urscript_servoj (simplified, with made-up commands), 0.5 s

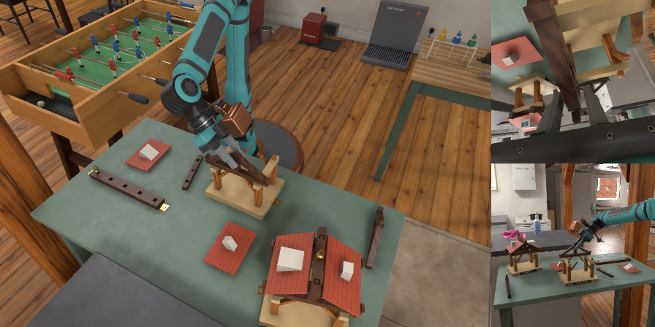R joints -32 -7 112 46 70 -90, 449 421 183, -22 67 -71, -95 -30 1, 32. Camera 879 903 825, -49 -50 -71, -72 69 0
servoj([-0.5571, -0.1268, 1.9468, 0.8110, 1.2225, -1.5695])
rq_move(181)

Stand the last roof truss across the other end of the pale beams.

servoj([-0.4985, -0.1647, 1.8834, 0.7919, 1.3070, -1.5122])
rq_move(155)
